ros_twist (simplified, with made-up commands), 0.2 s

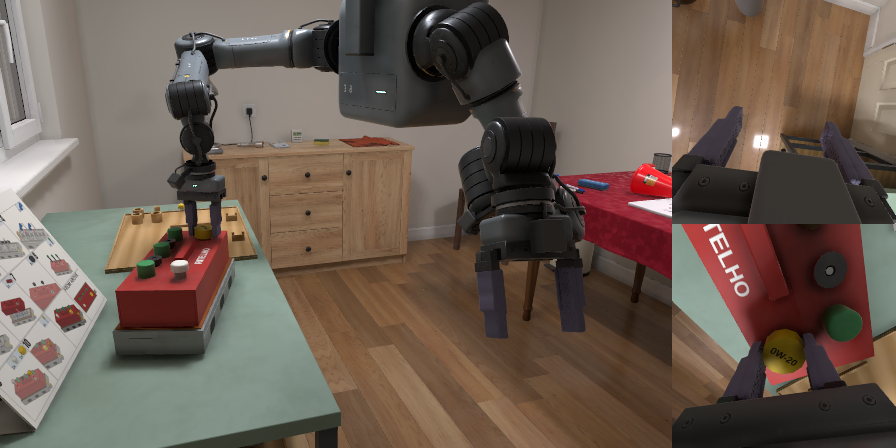R 409 -159 146, 0 0 -100, 80 -59 0, 44. L 221 595 227, 16 41 -90, 98 -19 9, 94. Base. Camera 666 942 511, -45 -84 -31, -88 47 1

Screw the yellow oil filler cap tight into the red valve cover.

right_twist: {linear: {x: -0.001, y: 0.002, z: -0.001}, angular: {x: 0.01, y: 0.00, z: -1.92}}
right_gripper: {position: 0.039}
left_twist: {linear: {x: 0.000, y: 0.000, z: 0.000}, angular: {x: 0.00, y: 0.00, z: 0.00}}
left_gripper: {position: 0.094}
cmd_vel: {linear: {x: 0.000, y: 0.000}, angular: {z: 0.00}}
